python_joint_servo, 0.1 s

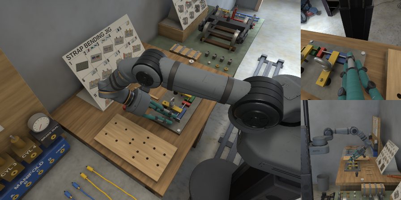R joints -48 50 80 60 -53 113 100, 399 27 48, -78 -24 -58, -54 73 42, 25. Torso joints 865. Base. Camera 298 487 741, 25 -58 -77, -93 -37 -2
arm.servo_j([-0.833, 0.871, 1.403, 1.050, -0.922, 1.972, 1.745])
arm.gripper.move(0.025)
torso.move(0.865)
base.move(0.000, 0.000, 0.000)

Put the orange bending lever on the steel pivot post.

arm.servo_j([-0.841, 0.880, 1.371, 1.075, -0.927, 1.979, 1.738])
